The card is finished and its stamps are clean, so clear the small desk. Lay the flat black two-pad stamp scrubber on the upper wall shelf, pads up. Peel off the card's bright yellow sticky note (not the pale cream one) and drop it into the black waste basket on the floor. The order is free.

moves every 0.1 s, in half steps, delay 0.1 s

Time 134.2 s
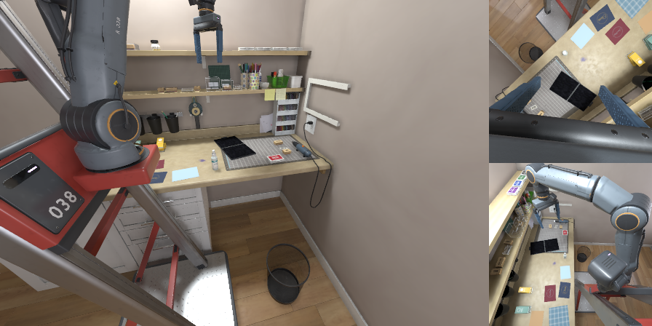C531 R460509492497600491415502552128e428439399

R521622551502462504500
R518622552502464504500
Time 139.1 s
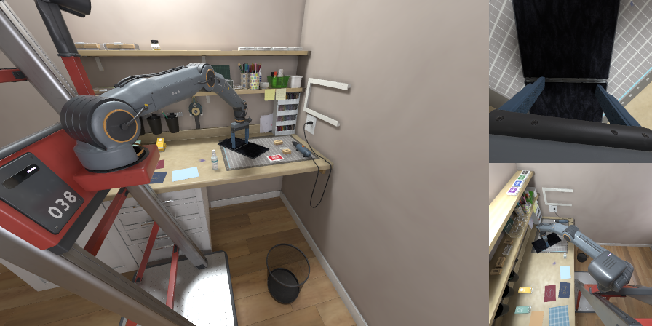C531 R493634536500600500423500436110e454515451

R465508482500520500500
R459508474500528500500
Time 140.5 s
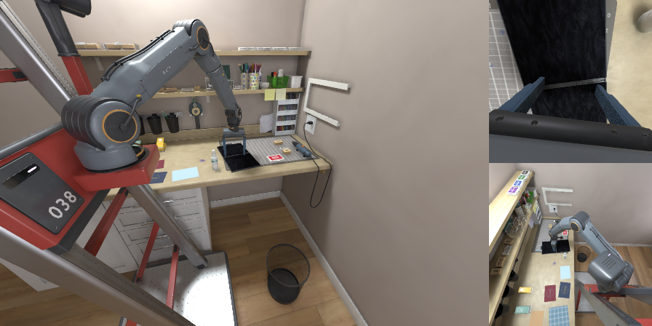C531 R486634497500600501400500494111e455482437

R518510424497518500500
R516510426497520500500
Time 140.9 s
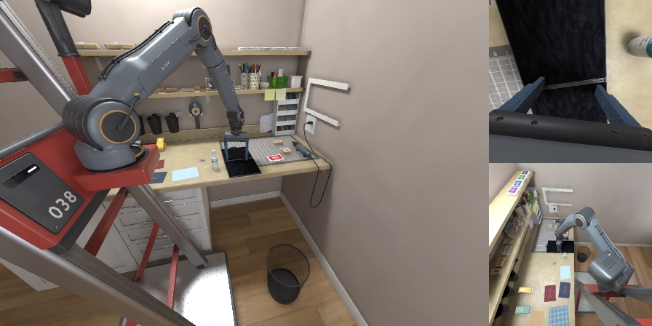C531 R490634482500600501400500509111e458476431

R509510425497524500500
R506510427497526500500
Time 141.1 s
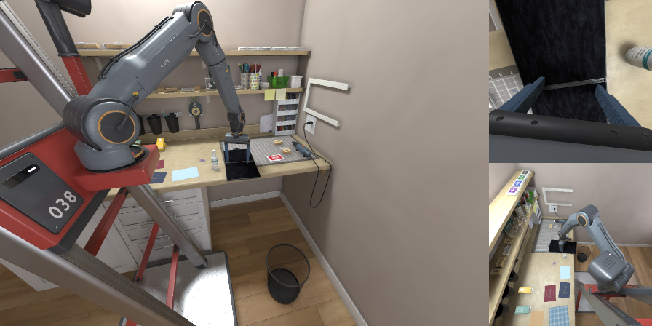C531 R491634475500600501402500518111e460474428

R504510430497528500500
R498510431497530500500
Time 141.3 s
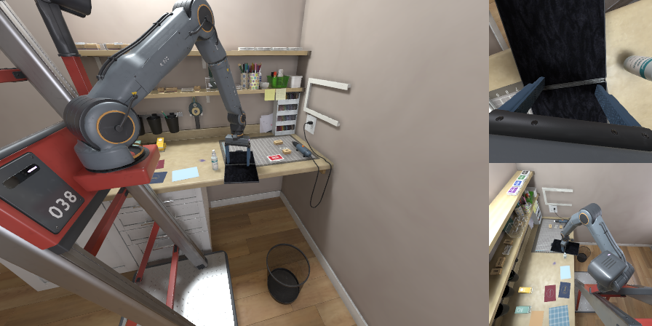C531 R492634468500600501404500528111e461472426

R496510439499528501500
R493510445499524501500
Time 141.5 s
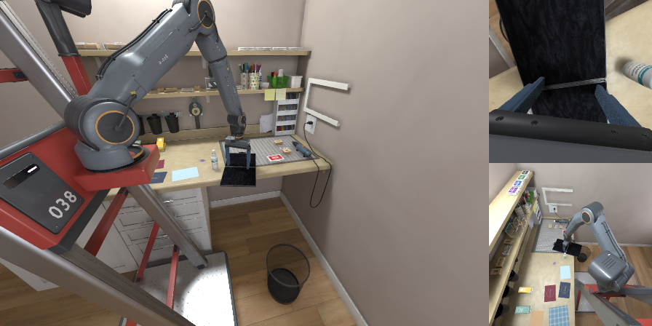C531 R492634462500600501408500538111e462470423

R492510461497520500500
R493510472497514500500
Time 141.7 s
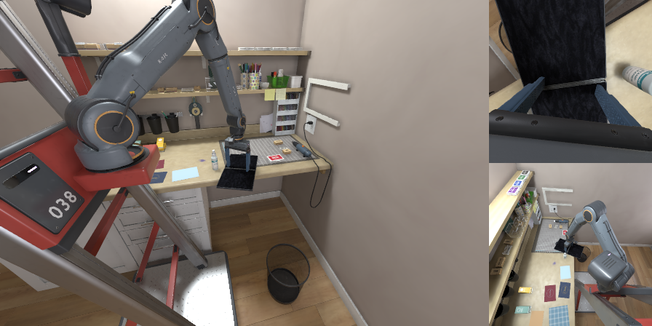C531 R491634458500600501411500545111e463468422

R495510482
R497510489497502500500
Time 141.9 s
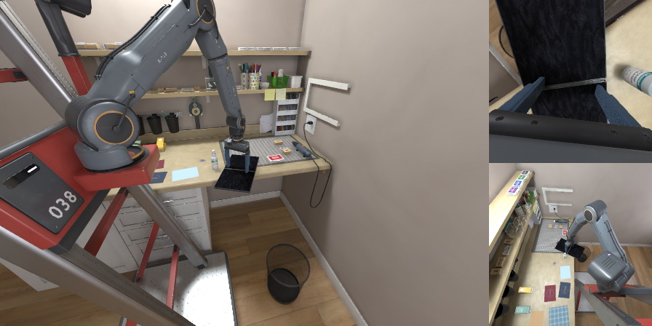C531 R491634457500600501412499548111e463468421

hold
hold
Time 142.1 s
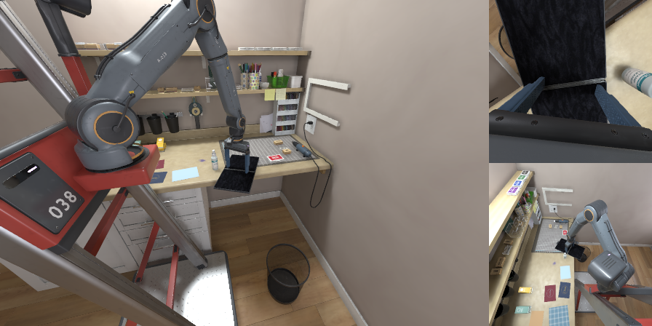C531 R491634457500600501412499548111e463468421

R500484494497500497500
R508462494501502493493
R532456494516514482500
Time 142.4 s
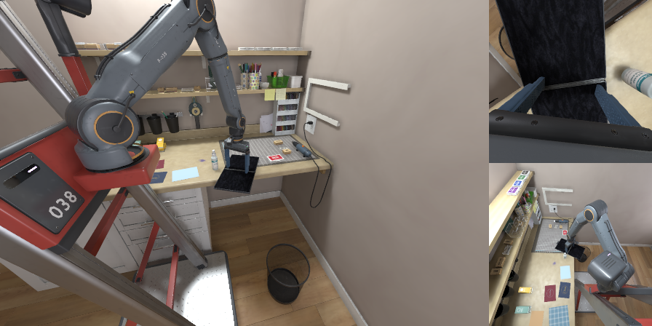C531 R491632456501600501412500548111e461465419

R555470493530528476489
R558482493534542480500
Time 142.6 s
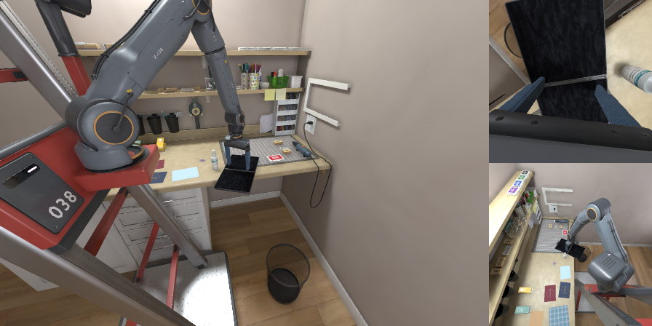C531 R496628455509599509416503554101e461461414

R552490496538550488495
R554494495544548494500
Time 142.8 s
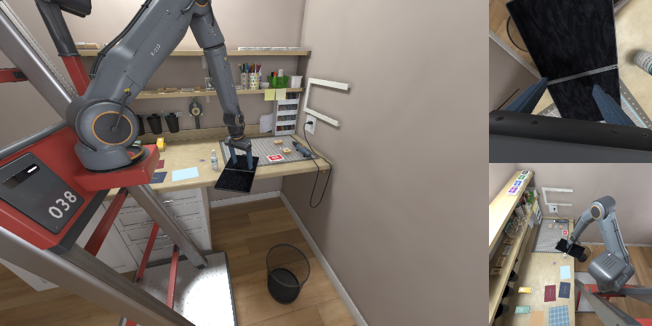C531 R502626455518597519427500568095e463460412

R561492493549540496493
R558494490552528502500
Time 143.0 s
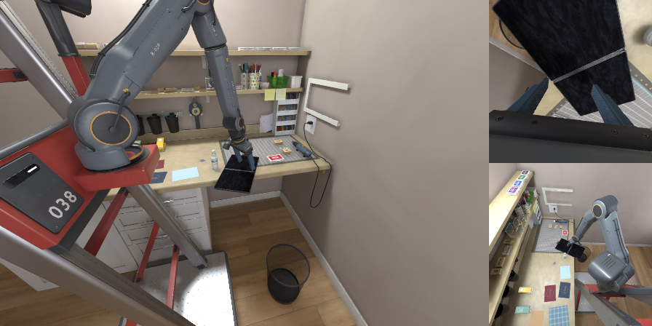C531 R508626454524592532439488578088e468461408

R549496491554514506495
R542498490557506514500
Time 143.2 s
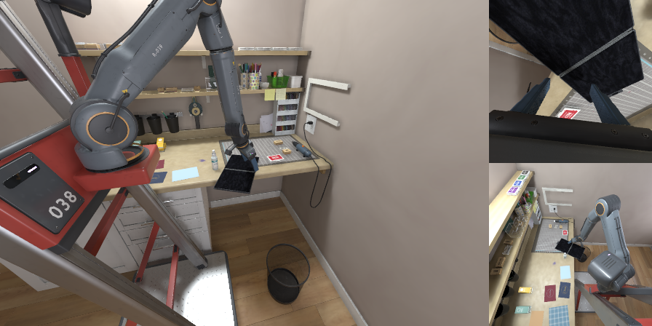C531 R514625453526584547446472580083e477464403

R535500488559504524496
R527504482560502533500
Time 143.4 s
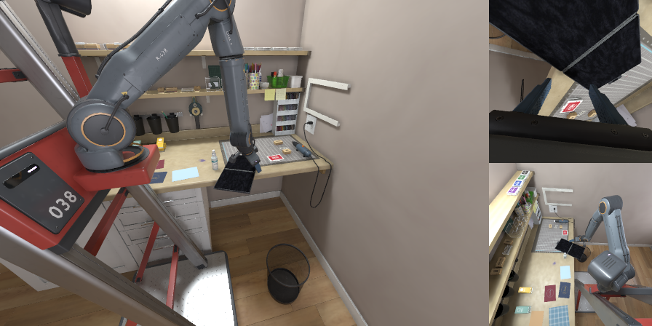C531 R518625452522574563450453573079e487471396

R519506479558498537495
R514510475554494539500
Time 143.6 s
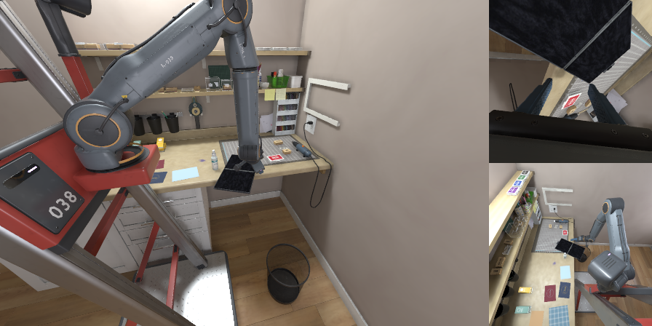C531 R520625450514561578458432560074e498481388

R507514471553488540496
R503516467550478540500
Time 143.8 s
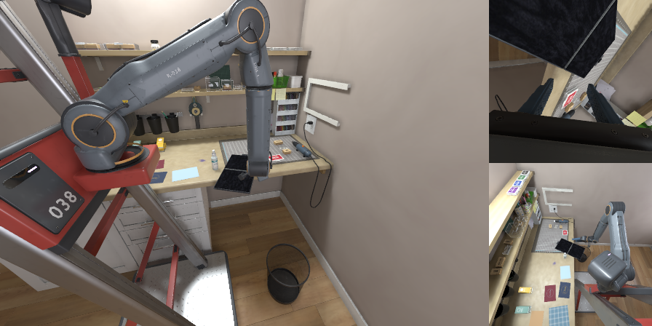C531 R521626448504545589467416544070e508493380

R500516465546468539495
R495518463538460535500
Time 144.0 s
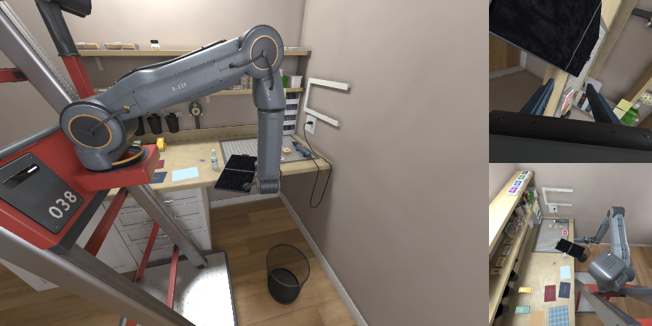C531 R521628443485524596480404520065e514508373

R492520461531450531497
R491520459521444524500
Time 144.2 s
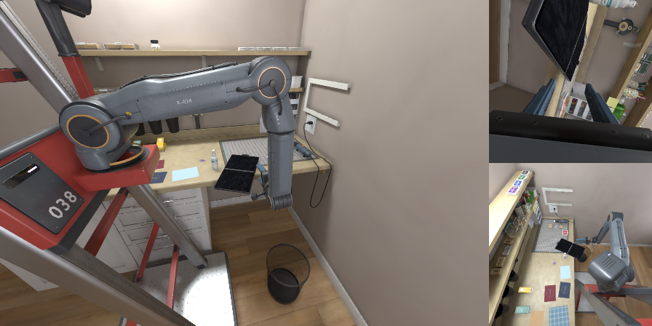C531 R521630440471512595487401509062e517523370

R490522458511440518500
R490520464502446513500
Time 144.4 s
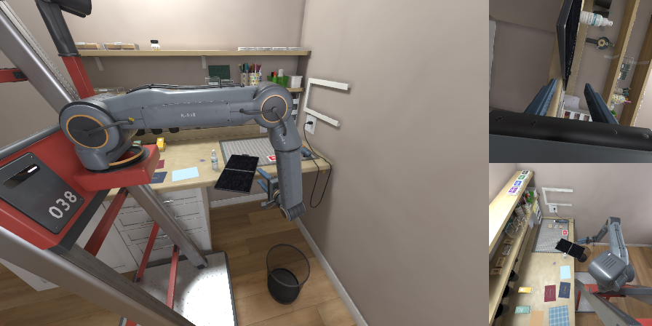C531 R520632435451503587495400500062e518534370

R494516473498458509500
R498508485499474504500
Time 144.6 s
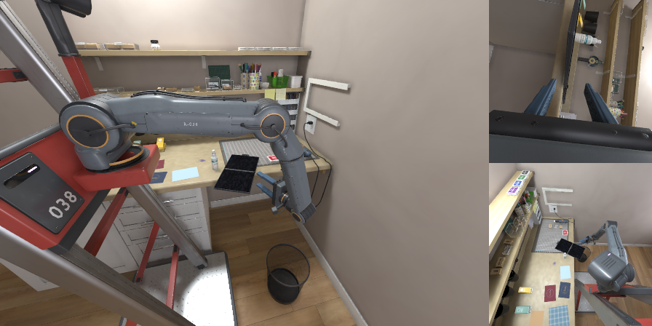C531 R519634431432501574500400500062e517542372

R498504496500490500497
R499500501500498500497
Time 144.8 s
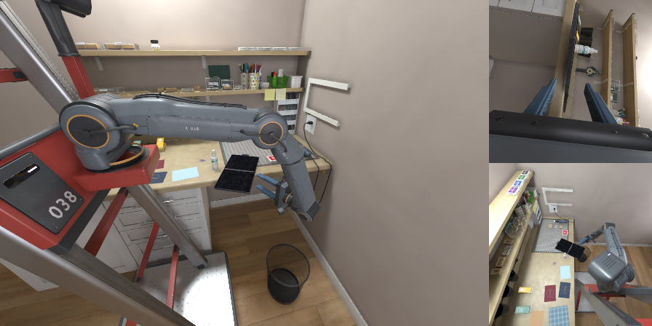C531 R519635430429500570500400500062e517544373

hold
hold
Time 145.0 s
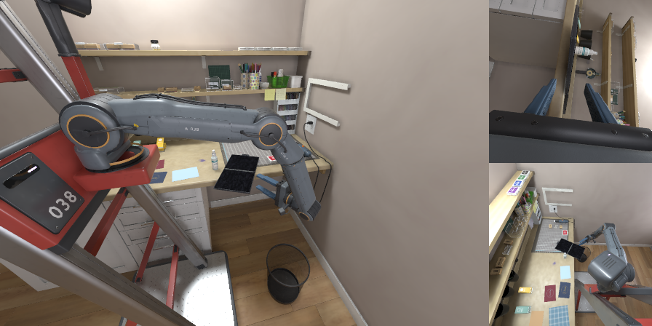C531 R519635430429500570500400501062e517544373

R500500500500500500497
hold
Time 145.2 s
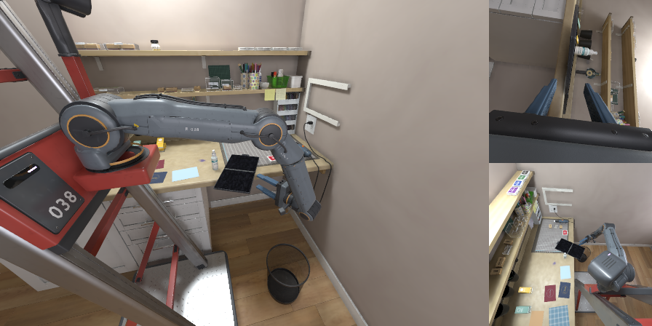C531 R519635430429500570500400500059e517544373

hold
R488500513501500499495
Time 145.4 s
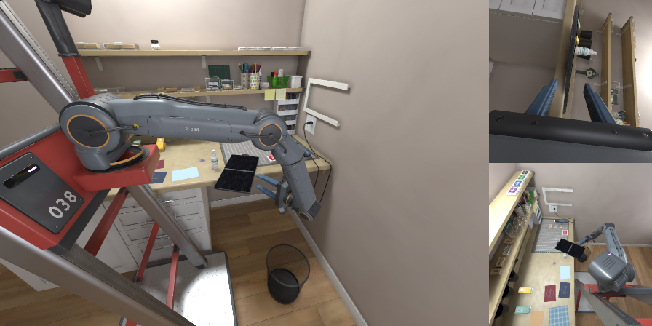C531 R519635430429500570500400501059e517544373

R474500525501500499490
R468498533
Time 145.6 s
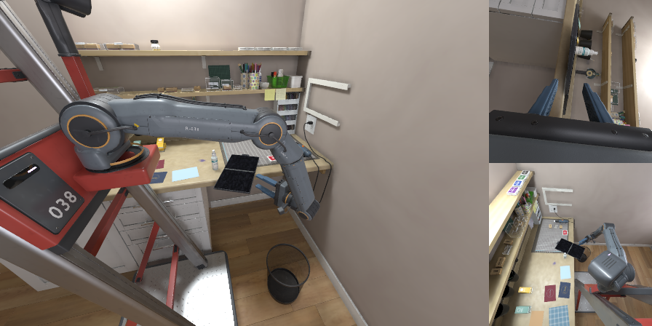C531 R516635433429500570500400500049e516543375

R467500530500500500495
R469500528
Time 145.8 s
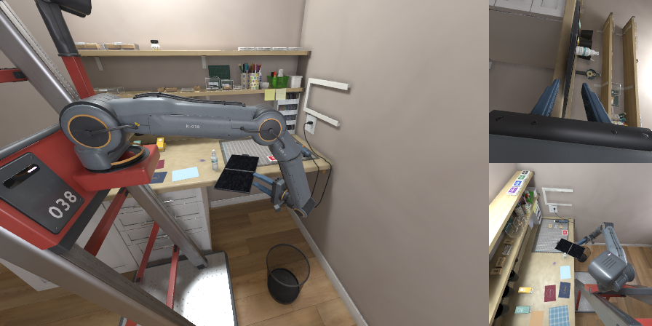C531 R512635436429500570500400500044e516541378

R474500525
R485500516
